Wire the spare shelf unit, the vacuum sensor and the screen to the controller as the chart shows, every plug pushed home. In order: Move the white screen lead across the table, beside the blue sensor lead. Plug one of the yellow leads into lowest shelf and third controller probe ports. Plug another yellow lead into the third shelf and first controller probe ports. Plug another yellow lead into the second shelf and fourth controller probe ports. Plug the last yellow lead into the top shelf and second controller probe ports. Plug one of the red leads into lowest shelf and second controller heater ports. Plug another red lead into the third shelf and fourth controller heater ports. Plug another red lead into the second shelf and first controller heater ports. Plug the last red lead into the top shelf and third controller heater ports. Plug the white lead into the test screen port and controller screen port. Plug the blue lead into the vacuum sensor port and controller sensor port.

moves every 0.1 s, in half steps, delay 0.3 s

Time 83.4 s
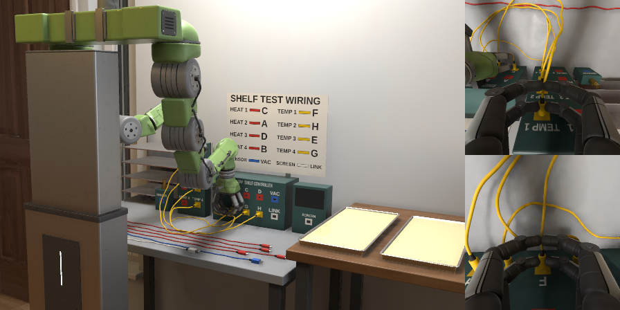C508 R499630732505599510413500549000t519493631i518506631m482510631r482488631e473576653 L463581752506599510413500549000t518508631i518494630m482489630r482511630e408546696

Rm500485490
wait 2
R503496507t500509493i500486490m500487491r500514491 L503498507t500491494i500513491m500513492r500487492
R500498500500500500500t500501496i500496495m500495495r500506495 L499498502t500499497i500503496m500505496r500495496
R498498496t500492499i500509499m500505499r500496499 L498498499t500508500i500491500m500495500r500505500
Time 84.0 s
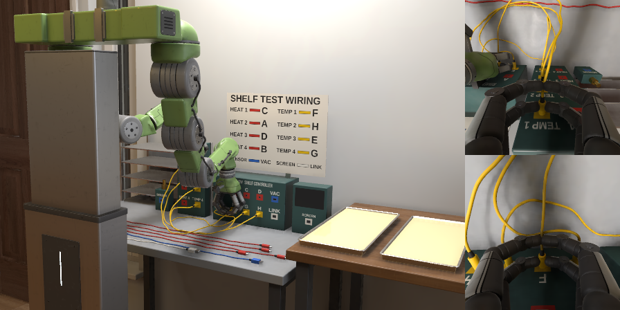C508 R499630733505599510413500549000t519493631i518506631m482510631r482488631e474575654 L463581753507599511413500549000t518508631i518494630m482489630r482511630e409546696

R496496492t500489500i500513500m500509500r500493500 L496498495t500511501i500487501m500492501r500508501
R489484480501500498500t500488501i500515501m500509501r500492501 L489488485t500511501i500486501m500491501r500509501
R484474467t500494501i500508501m500506501 L479476471t500505500i500492501m500494501r500506501
R483464454t500499500m500502500r500498500 L469468464i500497500m500498500r500502500
